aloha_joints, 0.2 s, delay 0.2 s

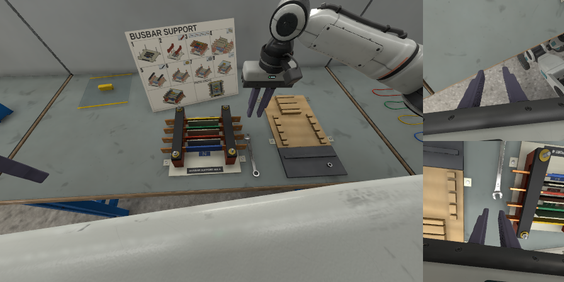R joints 80 44 -74 103 85 -100 65, 459 -201 98, 1 0 -100, 13 99 1, 22. L joints 132 91 -119 127 -82 101 14, 310 390 141, 0 0 -100, -39 -92 0, 41. Torso joints 322. Base. Camera 138 -10 468, 52 -7 -85, -14 -99 0
[2.313, 1.592, -2.077, 2.225, -1.439, 1.768, 0.252, 0.32, 1.396, 0.765, -1.285, 1.805, 1.480, -1.752, 1.142, 0.17, 0.322, 0.000, 0.000, 0.000]

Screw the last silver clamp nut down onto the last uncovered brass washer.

[2.313, 1.592, -2.077, 2.225, -1.440, 1.768, 0.253, 0.32, 1.287, 1.143, -1.262, 2.081, 1.496, -1.671, 0.299, 0.17, 0.322, 0.000, 0.000, 0.000]
